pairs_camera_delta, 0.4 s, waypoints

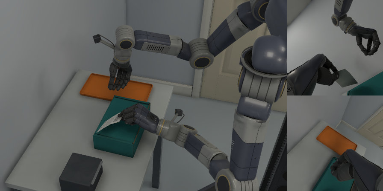R -125 -37 1480, -31 92 23, 15 -20 97, 0, tips 14 39 124, 22 48 125, 4 49 125, -13 51 122, -28 53 109. L -78 75 1350, -88 15 46, 40 76 51, 0, tips 15 -41 124, 17 -50 125, 6 -45 63, -10 -43 56, -22 -42 51. Base. Camera 1121, 1 -75 -66

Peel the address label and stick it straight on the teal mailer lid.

R: position x=+0 y=-1 z=+0 grip=+1 thumb thumb_x=+0 thumb_y=+4 thumb_z=-1 index index_x=+0 index_y=+1 index_z=+0 middle middle_x=+0 middle_y=-1 middle_z=-1 ring ring_x=+0 ring_y=+1 ring_z=+0 little little_x=+0 little_y=+1 little_z=+0 | L: position x=+26 y=-38 z=+62 rotation rx=+0.1 ry=-0.4 rz=+1.2 thumb thumb_x=+5 thumb_y=-19 thumb_z=-8 index index_x=+3 index_y=+20 index_z=-10 middle middle_x=+0 middle_y=+0 middle_z=+0 ring ring_x=+0 ring_y=+0 ring_z=+0 little little_x=+1 little_y=+1 little_z=+1
